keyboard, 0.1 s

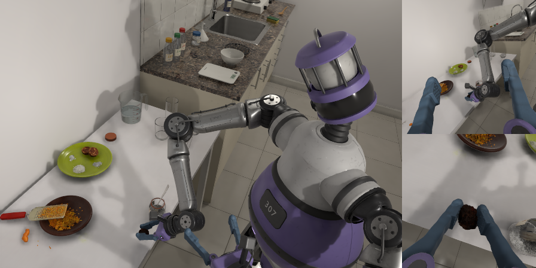R -81 1010 713, -76 62 18, 23 0 97, 22. L 104 647 481, -39 7 92, 92 -3 39, 100. Camera 1067, 8 61 79, 99 -12 0

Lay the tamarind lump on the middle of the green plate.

R> r1 x1
